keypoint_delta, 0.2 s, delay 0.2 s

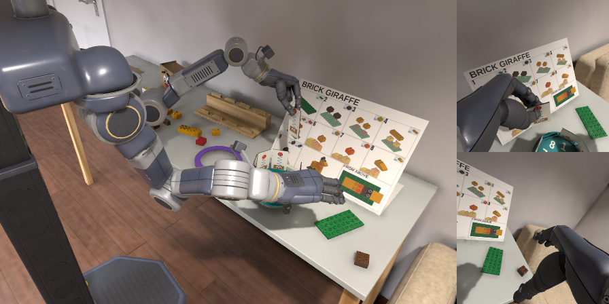R 191 511 537, 41 87 27, 88 -45 12, 96, tips 15 -12 123, 21 106 124, 4 106 125, -13 107 122, -28 104 102. L 196 447 841, 33 84 -44, -85 7 -53, 0, tips 15 -39 124, 24 -51 126, 7 -52 125, -10 -42 56, -22 -42 51. Camera 710, 1 58 82, 100 -1 0

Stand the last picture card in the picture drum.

R500500500 L516576471500499497500499496t501483493i497509496m499507497r500500500l501501501
